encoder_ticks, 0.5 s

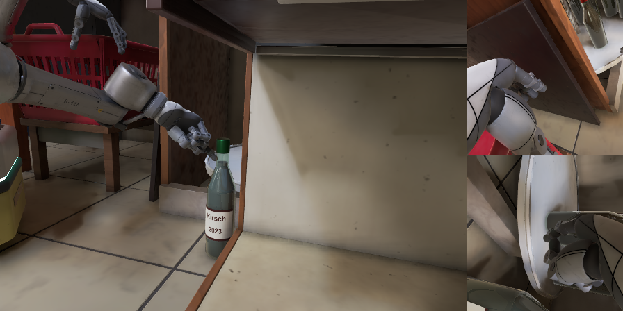R joints 20 18 -45 72 -28 -52 19, 664 -218 73, 33 -62 -71, 86 51 -5, 0, tips 27 85 102, 31 118 131, 5 44 71, -11 41 63. L joints 11 -6 -31 132 -21 -111 21, 477 95 331, 0 0 -100, -100 0 0, 104, tips 9 10 133, 25 -112 135, 7 -113 135, -11 -113 131. Torso joints 291. Camera 395 -859 250, 47 85 -24, 88 -47 4
2273,2250,1535,2868,1735,1456,2268,0,27,85,102,31,118,131,5,44,71,-11,41,63,2176,1975,1699,3544,1807,788,2289,104,9,10,133,25,-112,135,7,-113,135,-11,-113,131,291

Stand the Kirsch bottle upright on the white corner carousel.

2208,2281,1517,2850,1537,1540,2387,0,27,85,102,31,119,131,6,44,69,-11,41,63,2176,1976,1699,3544,1807,789,2290,104,9,10,133,25,-112,135,7,-113,135,-11,-113,131,291
